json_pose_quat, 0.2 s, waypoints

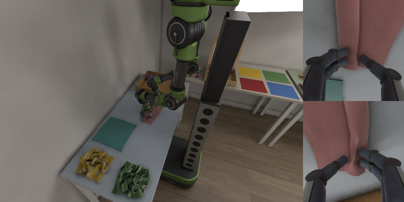R 321 -84 833, 16 -2 -99, 98 -11 16, 22, tips 0 -20 145, 12 19 147, -12 19 146. L 338 94 832, 15 -2 -99, -98 11 -16, 22, tips 0 20 146, 12 -19 147, -12 -19 146. Base. Camera -20 869 1760, 27 -70 -66, -93 -36 0
{"right": {"position": [0.321, -0.084, 0.833], "rotation": [0.058, 0.744, 0.664, 0.053], "gripper": 0.022, "thumb": [0.000, -0.020, 0.145], "index": [0.012, 0.019, 0.147], "middle": [-0.012, 0.019, 0.146]}, "left": {"position": [0.338, 0.094, 0.832], "rotation": [0.052, -0.663, 0.745, -0.058], "gripper": 0.022, "thumb": [0.000, 0.020, 0.146], "index": [0.012, -0.019, 0.147], "middle": [-0.012, -0.019, 0.146]}, "base": [0.000, 0.000, 0.000]}

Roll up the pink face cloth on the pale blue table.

{"right": {"position": [0.320, -0.085, 0.842], "rotation": [0.061, 0.746, 0.661, 0.053], "gripper": 0.041, "thumb": [0.000, -0.030, 0.145], "index": [0.012, 0.030, 0.147], "middle": [-0.012, 0.030, 0.146]}, "left": {"position": [0.338, 0.094, 0.831], "rotation": [0.054, -0.663, 0.744, -0.061], "thumb": [0.000, 0.019, 0.145], "middle": [-0.012, -0.019, 0.147]}}
